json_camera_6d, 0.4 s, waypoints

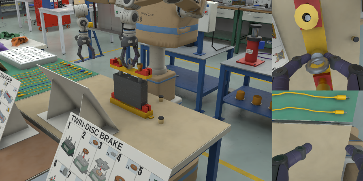R -325 -204 1865, 1 91 41, 71 -29 64, 64, tips 0 -19 146, 0 62 147. L -30 -128 1441, 1 92 40, 80 -25 55, 22, tips 0 19 146, 0 -19 146. Base. Camera 1510, -1 -91 -40
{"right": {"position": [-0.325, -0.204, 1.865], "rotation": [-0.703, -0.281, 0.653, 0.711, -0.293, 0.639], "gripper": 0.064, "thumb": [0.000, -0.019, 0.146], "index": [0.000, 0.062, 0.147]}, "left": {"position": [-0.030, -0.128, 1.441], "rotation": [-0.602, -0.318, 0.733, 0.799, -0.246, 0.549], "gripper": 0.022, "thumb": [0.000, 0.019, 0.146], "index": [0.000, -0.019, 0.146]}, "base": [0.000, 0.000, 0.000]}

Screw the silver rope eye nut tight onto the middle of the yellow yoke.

{"right": {"position": [-0.325, -0.204, 1.865], "rotation": [-0.703, -0.283, 0.653, 0.711, -0.294, 0.639], "gripper": 0.064, "thumb": [0.000, -0.019, 0.146], "index": [0.000, 0.062, 0.147]}, "left": {"position": [-0.031, -0.128, 1.441], "rotation": [-0.369, -0.371, 0.852, 0.929, -0.157, 0.334], "gripper": 0.003, "thumb": [0.000, -0.009, 0.131], "index": [0.000, 0.021, 0.122]}, "base": [0.000, 0.000, 0.001]}
